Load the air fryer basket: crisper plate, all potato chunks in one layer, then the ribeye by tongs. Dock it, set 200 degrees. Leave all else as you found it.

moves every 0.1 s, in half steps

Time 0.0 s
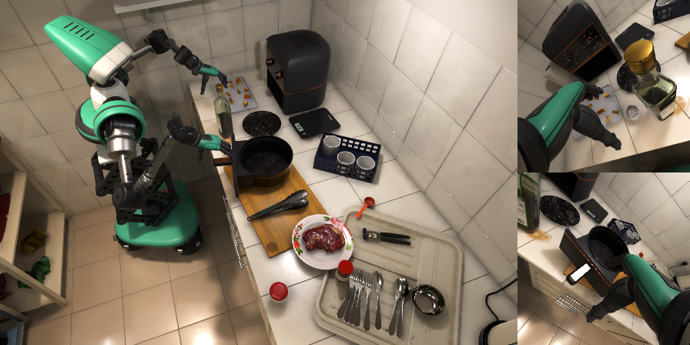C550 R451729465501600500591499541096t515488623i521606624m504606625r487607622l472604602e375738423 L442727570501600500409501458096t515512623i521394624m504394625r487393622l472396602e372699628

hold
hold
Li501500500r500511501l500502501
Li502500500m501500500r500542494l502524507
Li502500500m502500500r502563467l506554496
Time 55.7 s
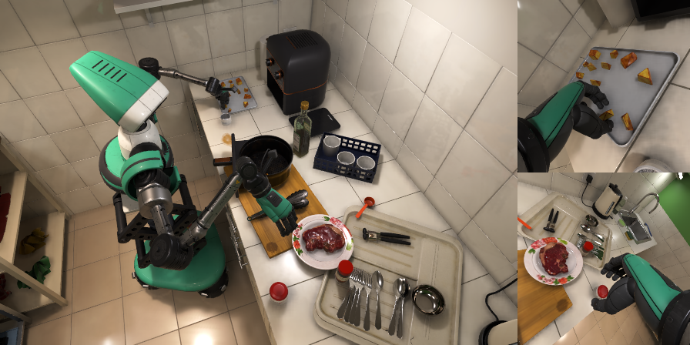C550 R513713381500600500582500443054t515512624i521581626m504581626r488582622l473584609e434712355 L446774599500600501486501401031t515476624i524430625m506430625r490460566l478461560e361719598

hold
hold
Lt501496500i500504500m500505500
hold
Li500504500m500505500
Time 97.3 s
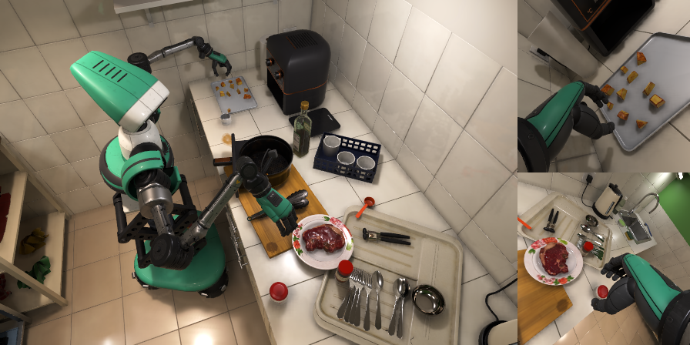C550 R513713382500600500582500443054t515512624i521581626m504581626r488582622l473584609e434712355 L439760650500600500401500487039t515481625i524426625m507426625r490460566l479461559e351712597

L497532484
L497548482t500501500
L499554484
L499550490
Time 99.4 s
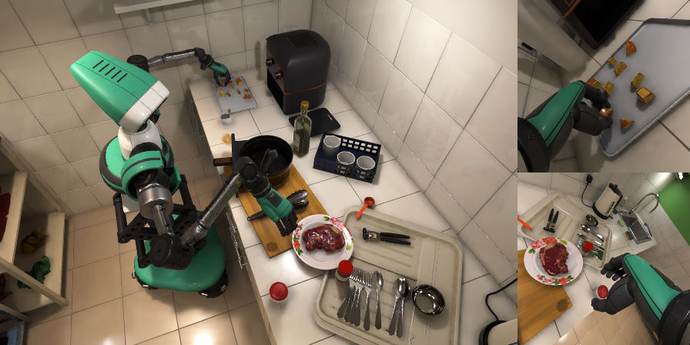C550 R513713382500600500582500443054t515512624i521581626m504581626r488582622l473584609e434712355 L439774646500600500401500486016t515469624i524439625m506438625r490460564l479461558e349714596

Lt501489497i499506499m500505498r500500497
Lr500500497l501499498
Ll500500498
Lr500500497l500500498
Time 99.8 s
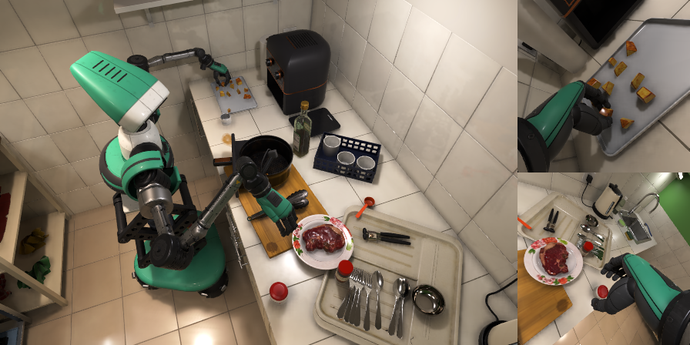C550 R513713381500600500582500443054t515512624i521581626m504581626r488582622l473584609e434712355 L439774646500600500401500486015t515469624i524439626m506438625r490460560l479460555e349714596

Ll500500498
Lr500499497l500499498
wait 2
Lr500499499l500499498
L498490500
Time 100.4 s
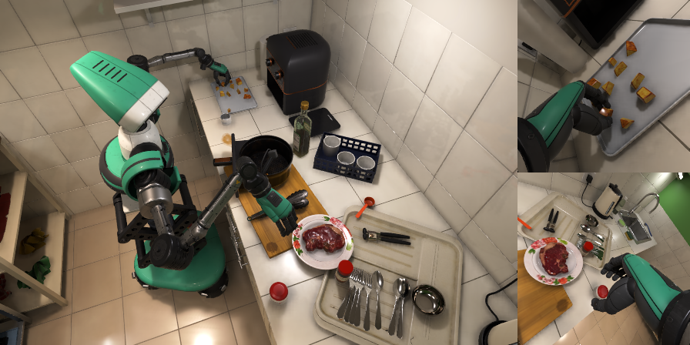C550 R513713381500600500582500443054t515512624i521581626m504581626r488582622l473584609e434712355 L439774646500600500401500486016t515469624i524439626m506438625r490459557l478459551e349714596

L498472500
L500448500t500490497r499499499
L500432500
L500432500
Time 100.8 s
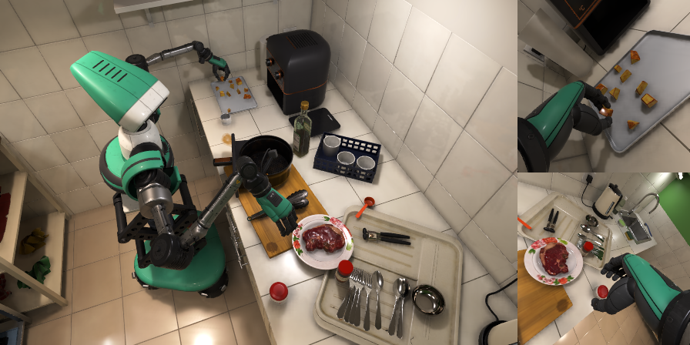C550 R513713382500600500582500443054t515512624i521581626m504581626r488582622l473584609e434712355 L439763646500600500401500487015t515469624i524439626m506437625r490458556l478458551e348714596

L500446500
L500466500
L500484500
hold
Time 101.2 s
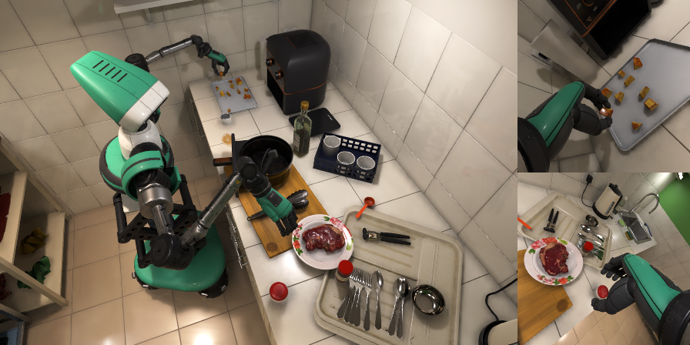C550 R513713382500600500582500443054t515512624i521581626m504581626r488582622l473584609e434712355 L439757646500600500401500486015t515469624i524439626m506437625r490458556l478458551e348713596

hold
hold
L500476500
L502452498
L507428485
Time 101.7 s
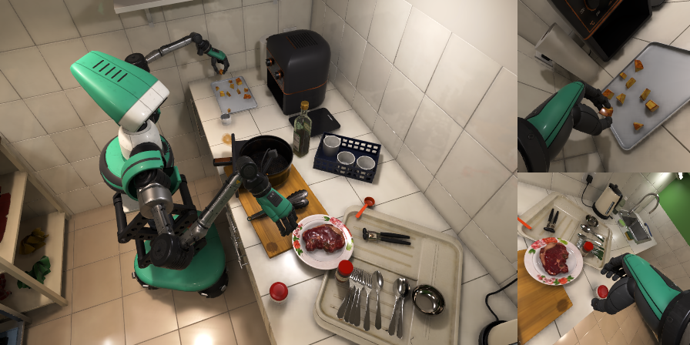C550 R513713382500600500582500443054t515512624i521581626m504581626r488582622l473584609e434712355 L439752646500600500401500486015t515469624i524439626m506437625r490458556l478458551e348712596

L514422469
L525438440500498498500
L535466415
L540486402498498498500
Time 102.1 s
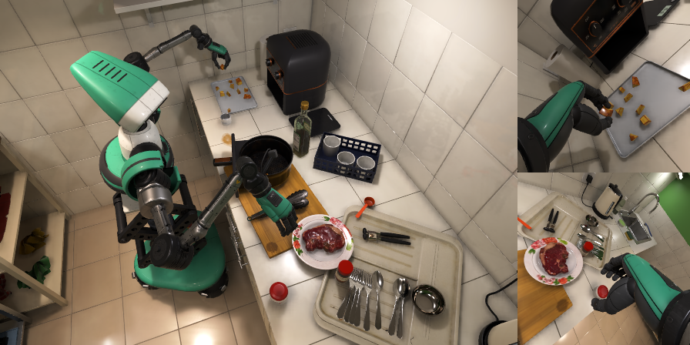C550 R513713382500600500582500443054t515512624i521581626m504581626r488582622l473584609e434712355 L443740637501600500401501486015t515469624i524439626m506437625r490458556l478458551e347711596

L542494400496498496500
L542496398
L542496398496498496500
L542498398
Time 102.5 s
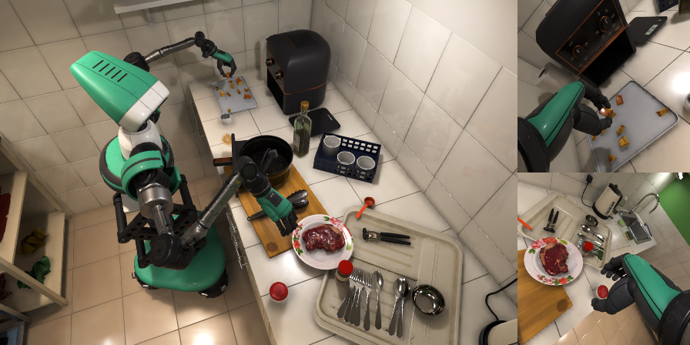C550 R513713382500600500582500443054t515512624i521581626m504581626r488582622l473584609e434712355 L453739613504600498401503484015t515469624i524439626m506437625r490458556l478458551e348711596

Re500502500 L542496400498500496500e520484502
L544496400498500496500
L542494400498498496500
L542500398496498496500
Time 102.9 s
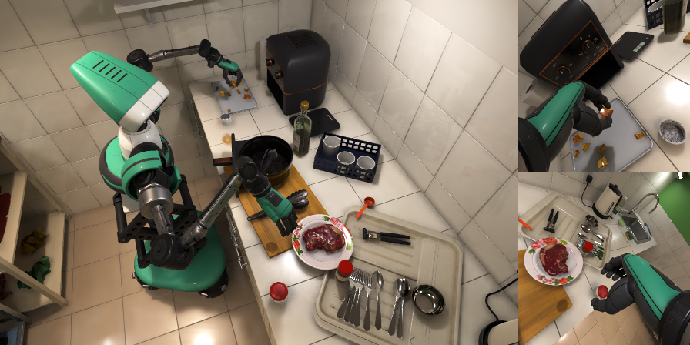C550 R513713382500600500582500443054t515512624i521581626m504581626r488582622l473584609e434712355 L463738592506600496402505483015t515469624i524439626m506437625r490458556l478458551e354707597

L542498400496498496500
L542496400498498496500
L542496400498498496500i498506497r500499500e554468496
L542496400498498496500
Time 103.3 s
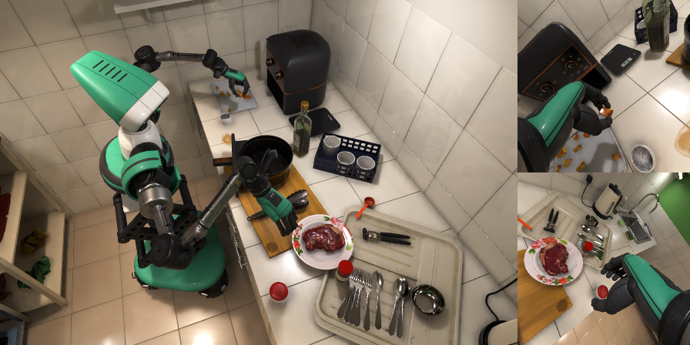C550 R513713382500600500582500443054t515512624i521581626m504581626r488582622l473584609e434712355 L472737570509599494402507482015t515469624i524439625m506437625r490458556l478458551e365703597

L542496400498498496500
L542498398498498496500
L542496400498498496500
L542496400498498494500e576472472
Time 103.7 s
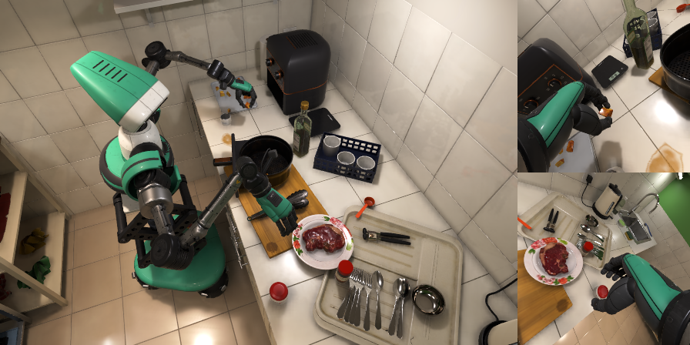C550 R513713382500600500582500443054t515512624i521581626m504581626r488582622l473584609e434712355 L482736549511599493402509480016t515469624i523439625m506437625r490457556l478458551e380697593

L542496400e578472466
L542496400498500496500e579472458
L542496400496498496500e578476452
L542496400496498494500e578482446
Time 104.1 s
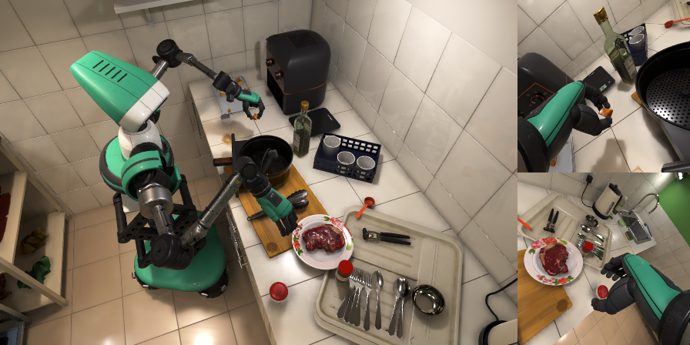C550 R513713382500600500582500443054t515512624i521581626m504581626r488582622l473584609e434712355 L491736528514599491403511479016t515469624i523439625m506437625r490457556l478458551e397691584

L542496398e575484440
L542496400498498496500e573484432
L542496400498498494500
L542494400498498494500
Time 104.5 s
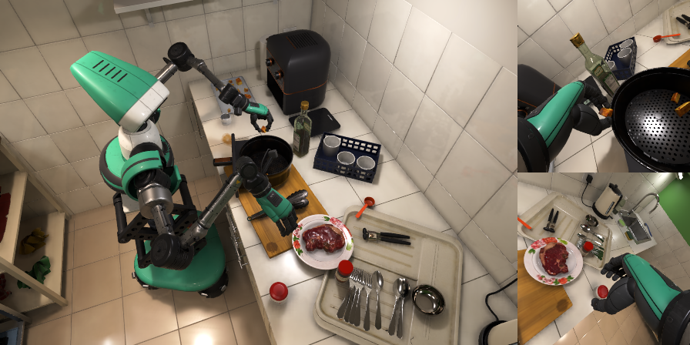C550 R513713382500600500582500443054t515512624i521581626m504581626r488582622l473584609e434712355 L501735506516598489404514478016t515469624i523439625m506437625r490457556l478458551e413688571

L542496400498498496500
L542498398498498496500e553496413
L540502402498498494500e547500412
L537522413e540514423
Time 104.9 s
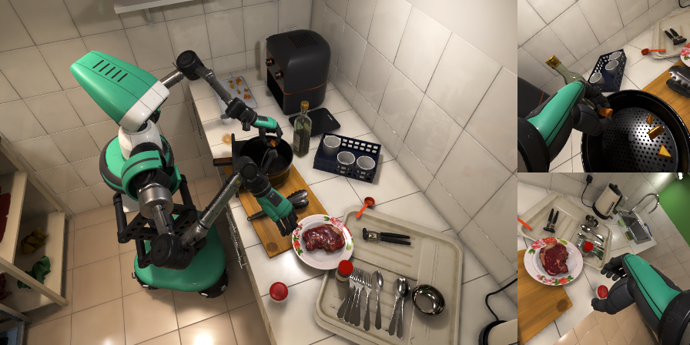C550 R513713382500600500582500443054t515512624i521581626m504581626r488582622l473584609e434712355 L510735485519597488404516476016t515469624i523439625m506437625r490457556l478458551e425688552

L530548429498500496500e533526437
L519570460e525532462
L507586485e515536487
L500588500
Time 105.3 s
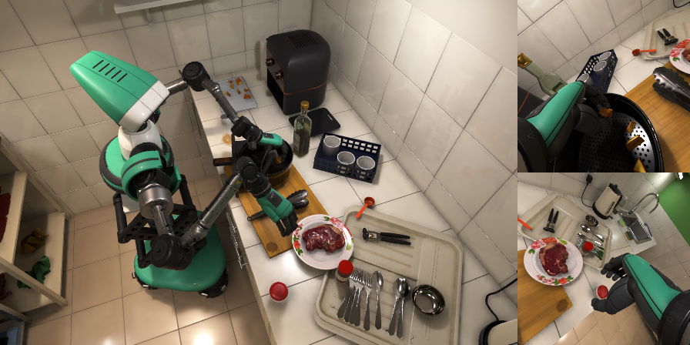C550 R513713381501600500582500443054t515512624i521581626m504581626r488582622l473584609e434712355 L515748475520597488404517476016t515469624i523439625m506437625r490457556l478458551e430694543

L496588502
L500568502
L500550500
L500526500
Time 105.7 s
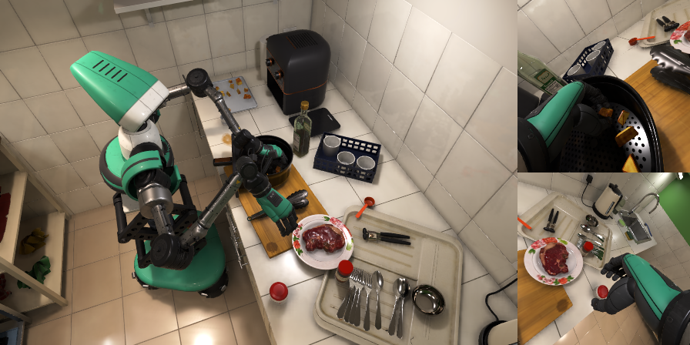C550 R513713382500600500582500443054t515512624i521581626m504581626r488582622l473584609e434712355 L515763475520597487404517476016t515469624i523439625m506437625r490457556l478458551e432701543

L498508500
hold
hold
hold
hold
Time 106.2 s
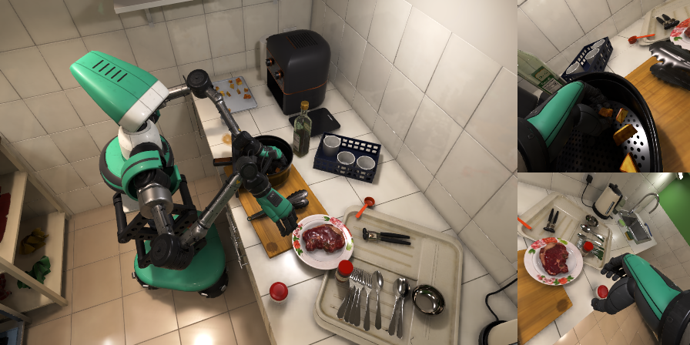C550 R513713382500600500582500443054t515512624i521581626m504581626r488582622l473584609e434712355 L515764475520597487404517476016t515469624i523439625m506437625r490457556l478458551e433702543

Lt500495499i500503500m500503499
Lt500501500i500501500m500501500
Li500499500m500499500
Lt500501500i500498500m500498500
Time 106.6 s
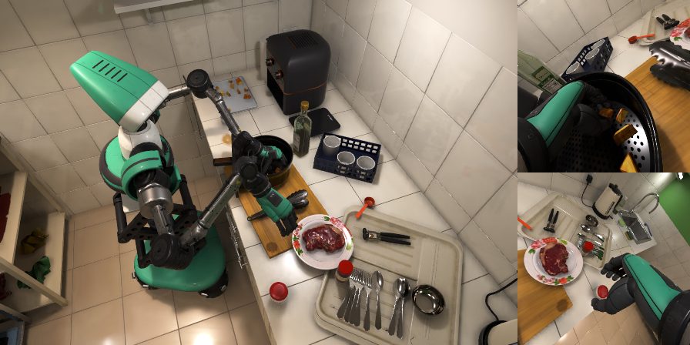C550 R513713382500600500582500443054t515512624i521581626m504581626r488582622l473584609e434712355 L515764475520597487404517476019t514471624i524438625m506437625r490457556l478458551e433702543

Lt500501500i500497500m500497500
Lt500503500i500497500m500497500
Lt500508500i500492500m500492500r500502503l500501503
Lr500503504
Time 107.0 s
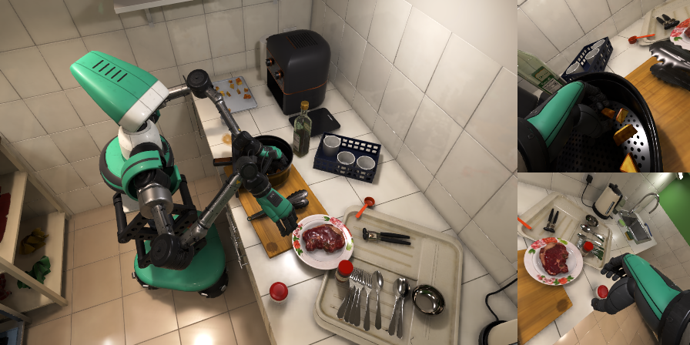C550 R513713382500600500582500443054t515512624i521581626m504581626r488582622l473584609e434712355 L515764475520597487404517476030t514476624i524431625m506430625r490458558l478459552e433702543

Lr500502506l501502506
Lt501502500i500498500
Li500499500l500500503
Li500499500r500500502l500500502
Lr500500502
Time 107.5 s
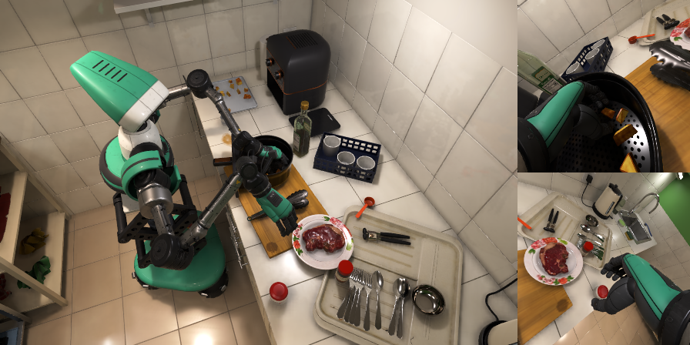C550 R513713382500600500582500443054t515512624i521581626m504581626r488582622l473584609e434712355 L515764475520597487404517476036t515479624i524428625m506427625r490460564l478461558e433702543

Lr500500502
L500498500r500500502l501500501
hold
L500486500
L500466500
L500440500
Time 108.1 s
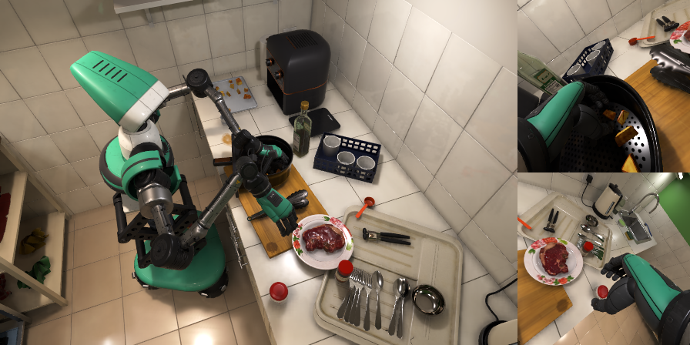C550 R513713382500600500582500443054t515512624i521581626m504581626r488582622l473584609e434712355 L515762475520597487404517476037t515479624i524428625m506427625r490460566l479461559e432701543

L500416502
L495402508500498500500
L488402523500492500500
L476422546500486502500e474456532
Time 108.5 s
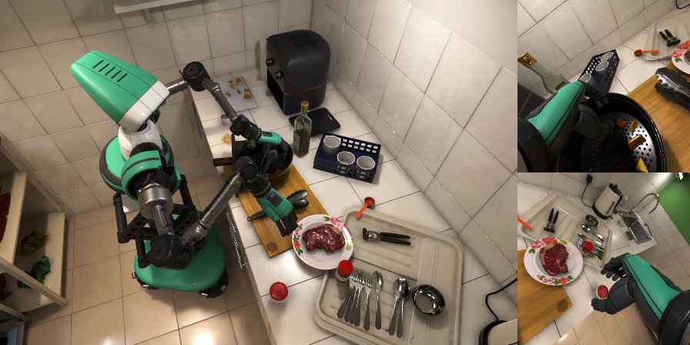C550 R513713381500600500582500443054t515512624i521581626m504581626r488582622l473584609e434712355 L513742477521597488405517473037t515479624i524427625m506427625r490460566l479461559e430693546

L464456573500478504500e468462549
L455484592498474506500e465476561
L450500598498472506500
L450506600500470506500
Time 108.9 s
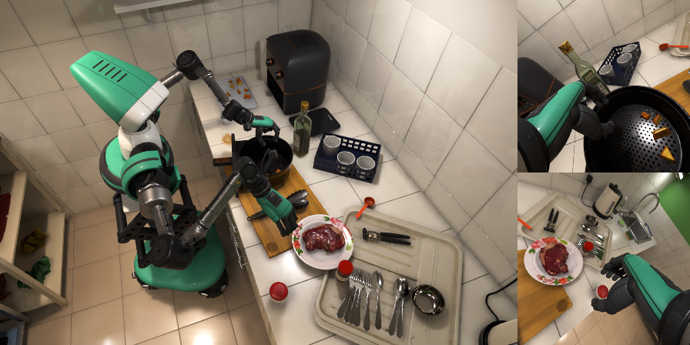C550 R513713382500600500582500443054t515512624i521581626m504581626r488582622l473584609e434712355 L504736494520597490411514457037t515479624i524427625m506427625r490460566l479461559e422688558

L450506598500470506500
L450506598500470506500e454490556
L450506598501470508500
L450506598499470508500
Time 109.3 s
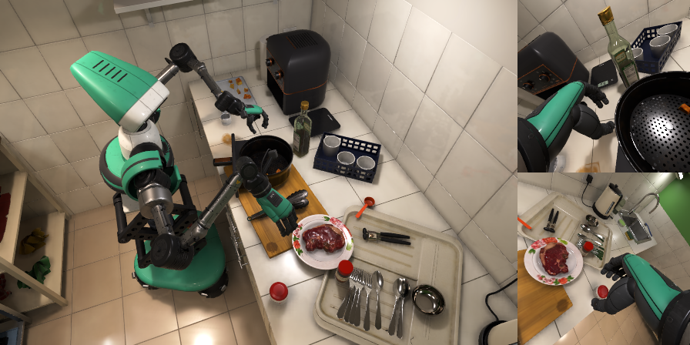C550 R513713382500600500582500443054t515512624i521581626m504581626r488582622l473584609e434712355 L494737515518598494422511439037t515479624i524427625m506427625r490460566l479461559e413687570

L450506600498470506500
L450506600500470506500e446504548
L450508598501470508500e443502545
L450506598501470508500e443508543
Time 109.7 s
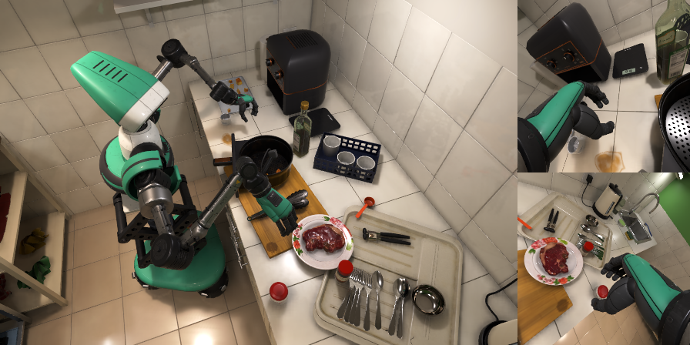C550 R513713382500600500582500443054t515512624i521581626m504581626r488582622l473584609e434712355 L483738536516599496436507423037t515479624i524427625m506427625r490460566l479461559e401688581

L450506598500470506500e439508541
L450506598500470506500
L450506598498470506500
L452506598498472506500
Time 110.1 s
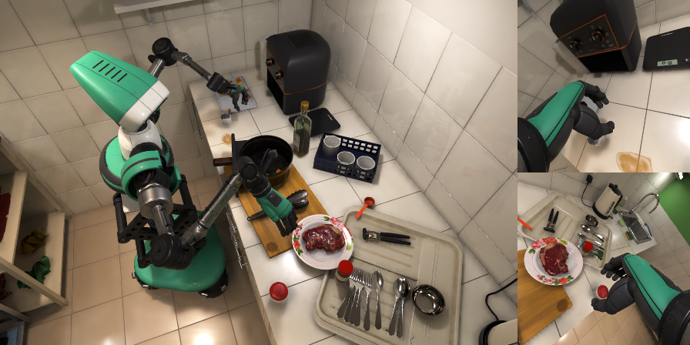C550 R513713382500600500582500443054t515512624i521581626m504581626r488582622l473584609e434712355 L473739554513599498451505413037t515479624i524427625m506427625r490460566l479461559e388691589

L452506598500472506500e440520527
L450506598500470506500e441514521
L450504598500470506500
L452504598500470506500
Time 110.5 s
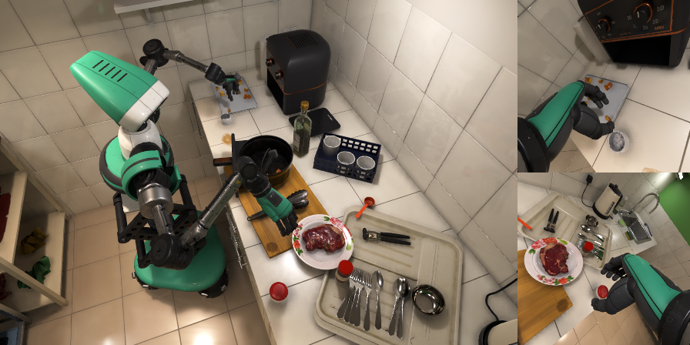C550 R513713382500600500582500443054t515512624i521581626m504581626r488582622l473584609e434712355 L461741577509600500473502404037t515479624i524427625m506427625r490460566l479461559e375695594

L452506598500470506500
L452504596498472506500
L452504598498472506500
L452504596500470506500
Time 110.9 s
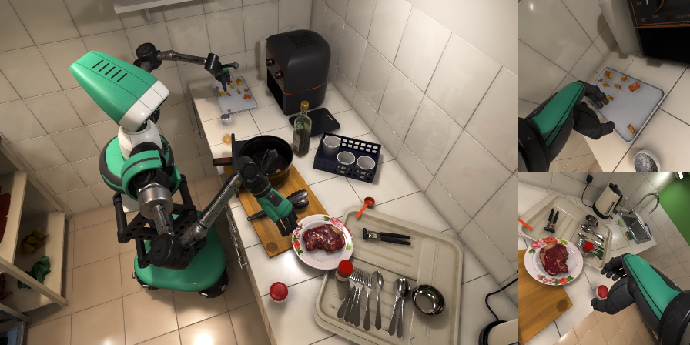C550 R513713382500600500582500443054t515512624i521581626m504581626r488582622l473584609e434712355 L450742598505600500494500400037t515479624i524427625m506427625r490460566l479461559e365701596

L452504596500470506500e464514503
L452510596500472504500e470510500
L453522592500474504500
L464544573500478504500
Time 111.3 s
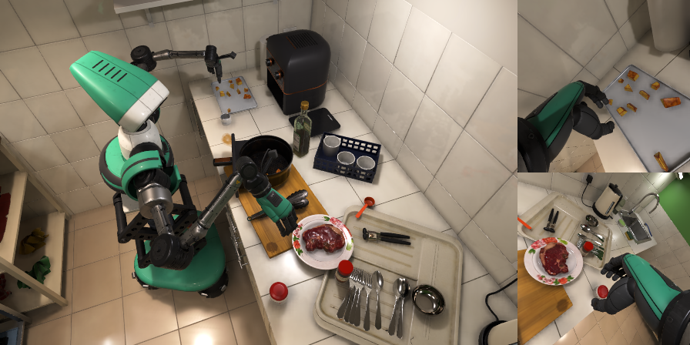C550 R513713382500600500582500443054t515512624i521581626m504581626r488582622l473584609e434712355 L441744616502600499513499401037t515479624i524427625m506427625r490460566l479461559e358704597

L478568546500486504500
L490574521502494502500
L496562506
L500538500
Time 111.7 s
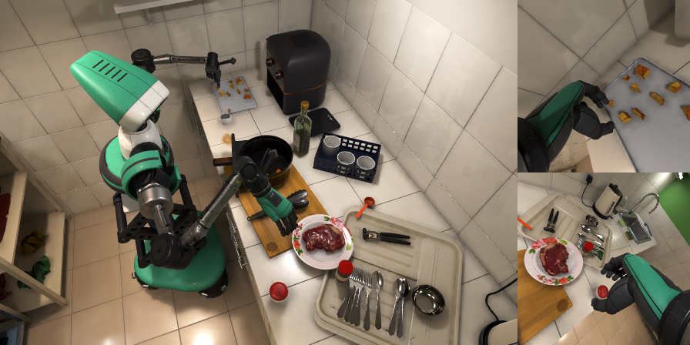C550 R513713382500600500582500443054t515512624i521581626m504581626r488582622l473584609e434712355 L436759625500600500521500402037t515479624i524427625m506427625r490460566l479461559e357708597

L500516498
hold
hold
hold
hold
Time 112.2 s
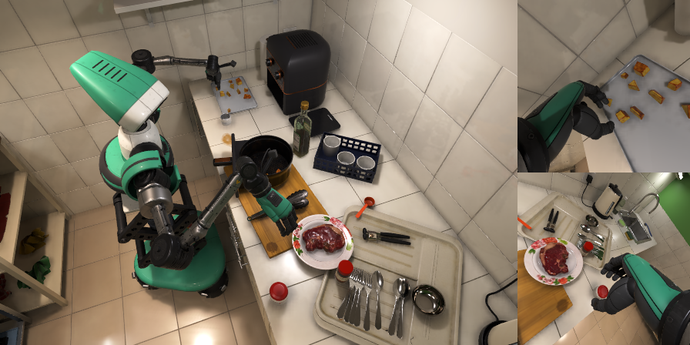C550 R513713382500600500582500443054t515512624i521581626m504581626r488582622l473584609e434712355 L436761624500600500521500402037t515479624i524427625m506427625r490460566l479461559e356708597

L506514502500494500500t500501500i500499500m500499500
L514530501500488500500
L516548501500486500500i500499500
L512554501500490500500
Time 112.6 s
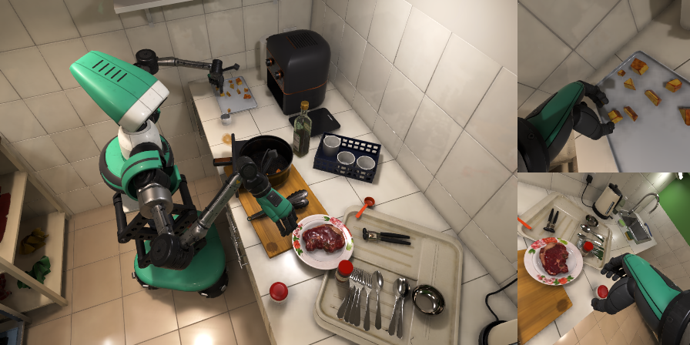C550 R513713382500600500582500443054t515512624i521581626m504581626r488582622l473584609e434712355 L439768625500600500529500404038t515480624i524426625m506426625r490460566l479461559e361708597

L506550502e516502501
L500536500500498500500e512498501
L498518500
hold
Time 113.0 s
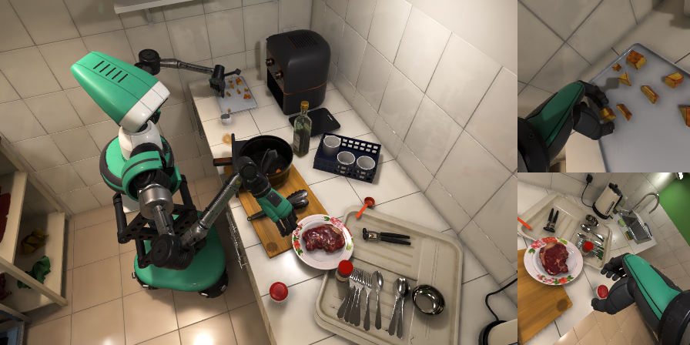C550 R513713381500600500582500442054t515512624i521581626m504581626r488582622l473584609e434712355 L440774625500600500530500405038t515480624i524426625m506426625r490460566l479461559e364708597

L500504500
Lt500501500
Lt500498500i500503500m500503500
Lt500496500i500505500m500505500
L500502500m500505500
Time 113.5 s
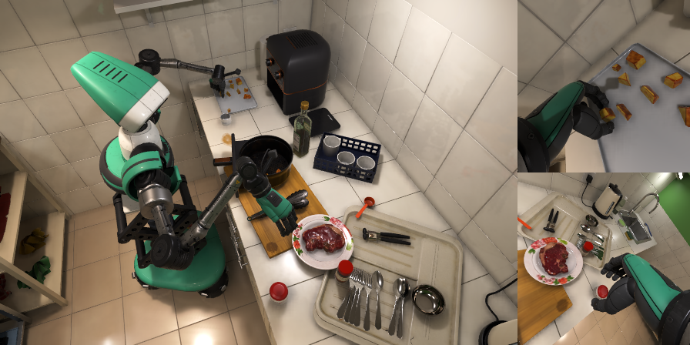C550 R513713381500600500582500443054t515512624i521581626m504581626r488582622l473584609e434712355 L440774625500600500530500405034t514479624i524429625m506430625r490460566l479461559e364708597

L498502500t500495500i500505500m500505500
Li500505500m500505500
Lt500496500i500505500m500505500
Lt500496500i500505500m500505500
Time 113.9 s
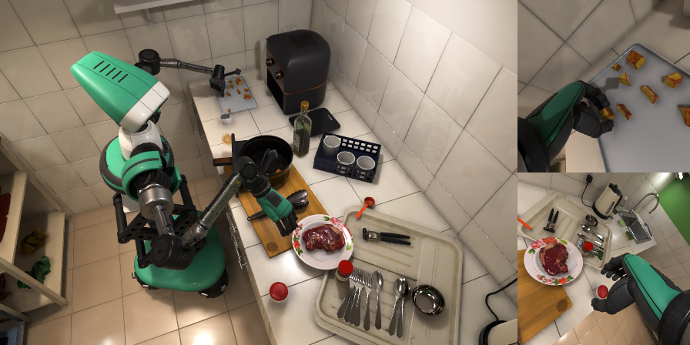C550 R513713381500600500582500443054t515512624i521581626m504581626r488582622l473584609e434712355 L440774625500600500530500405024t515475624i524435625m506436625r490460566l479461559e364708597

Lt500495500i500505500m500505500
Lt500495500i500505500m500505500
Lt500497500i500506500m500505500
Li500501499m500501499
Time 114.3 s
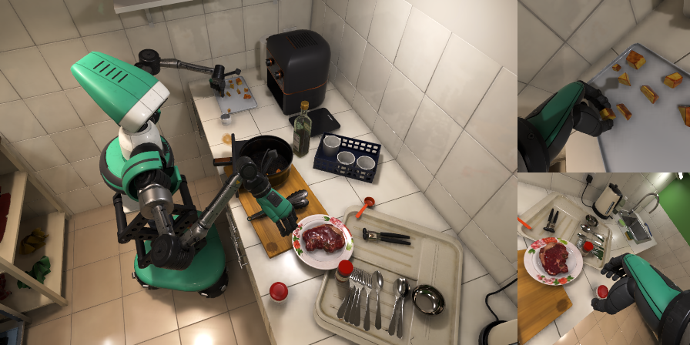C550 R513713381500600500582500443054t515512624i521581626m504581626r488582622l473584609e434712355 L440774625500600500530500405019t515474625i524440626m506440626r490460566l479461559e364708597

Lt501492498i499502499m500502498r500500499
Lt501487496i499504498m500504497r500500497l500500497
Lt501486496m500505498
Li499506498m500506498r500500497
Lr500500497l501499498
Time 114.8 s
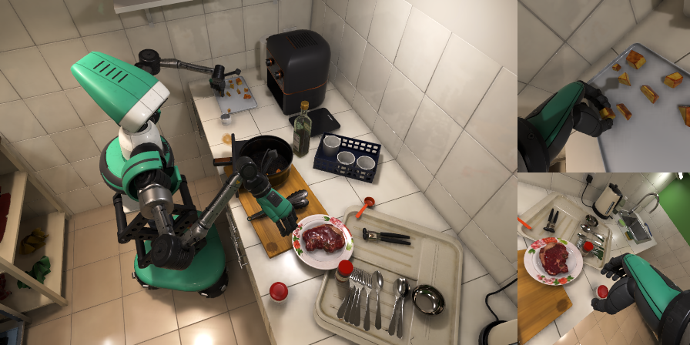C550 R513713381500600500582500443054t515512624i521581626m504581626r488582622l473584609e434712355 L440774625500600500530500405017t515472624i524439625m506440625r490460562l479461556e364708597

Ll501499498
Lr500500497l500499498
hold
Lr500499497l500500498
hold
Lr500499498l500499498
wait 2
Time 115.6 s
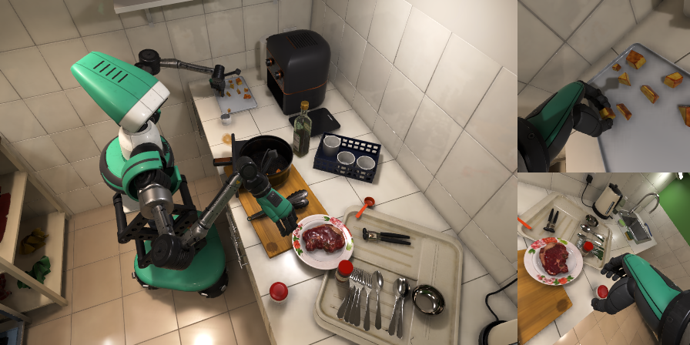C550 R513713381500600500582500443054t515512624i521581626m504581626r488582622l473584609e434712355 L440774625500600500530500405017t515472624i524439625m506440625r490459557l478459552e364708597

L498498500r500499499
L498482500
L500460500
L502438500t501488497r499499499l500500499
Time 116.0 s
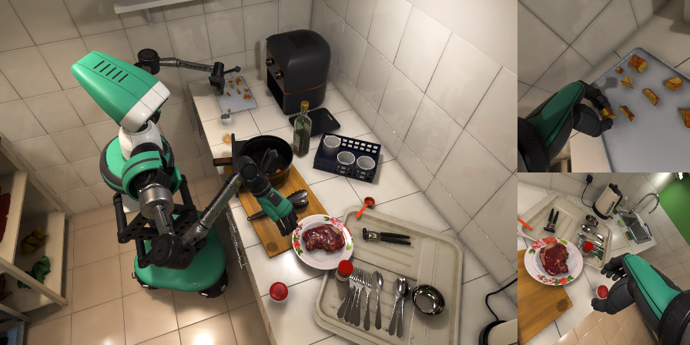C550 R513713382500600500582500443054t515512624i521581626m504581626r488582622l473584609e434712355 L440769625500600500530500405017t515472624i524439625m506440625r490458556l478458551e363708597

L500430500
L498440500
L500454500
L500474500
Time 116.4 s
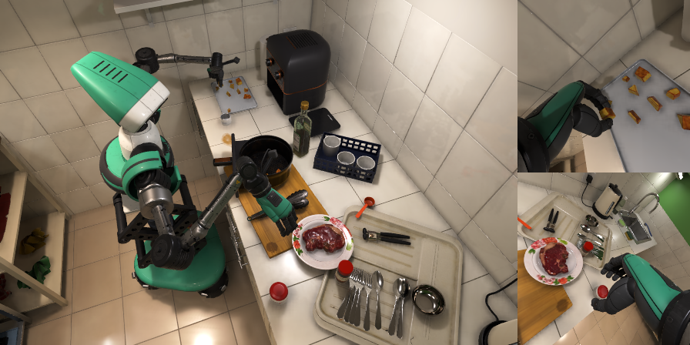C550 R513713382500600500582500443054t515512624i521581626m504581626r488582622l473584609e434712355 L440757625500600500530500405017t515472624i524439625m506440625r490457556l478458551e362706597

hold
hold
hold
L500478500
L502452498
